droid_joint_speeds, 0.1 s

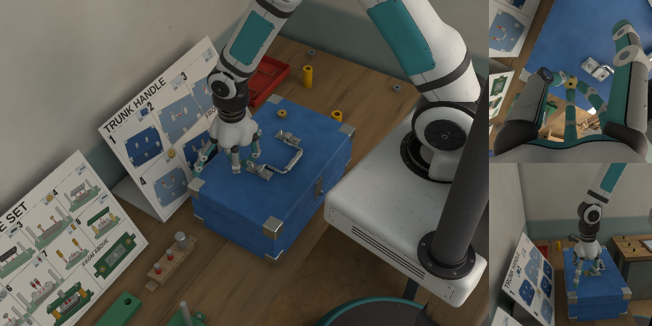R joints -19 30 123 1 27 -154, 468 140 200, 0 1 -100, -99 14 0, 20, tips 0 -16 147, 91 -30 144, 11 15 147, -11 16 147, -93 -30 143. Torso joints 860. Base. Camera -197 744 1213, 48 -45 -75, -73 -68 -5

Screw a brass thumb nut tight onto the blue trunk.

[0.20, -0.08, 0.18, 0.01, -0.08, -0.63, 0.97, 0.000, 0.019, -0.009, -0.006, 0.008, 0.011, -0.012, -0.014, -0.008, 0.013, -0.017, -0.004, 0.025, 0.006, 0.010, 0.000, 0.000, 0.000, 0.00]
